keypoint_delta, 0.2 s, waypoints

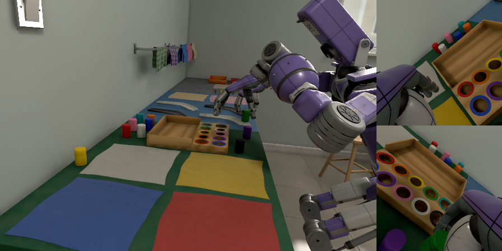R 268 287 1169, 0 100 0, -100 0 8, 27, tips 15 25 124, 21 68 125, 4 68 125, -12 62 122. L 169 224 895, 0 100 0, 96 0 -27, 96, tips 15 12 123, 21 -106 124, 4 -106 125, -12 -107 122. Base. Camera 385, 2 29 96, 100 -6 0

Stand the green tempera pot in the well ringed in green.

R460496493484500502514500499t501513497i500492498m500495498r500500500 L500500500
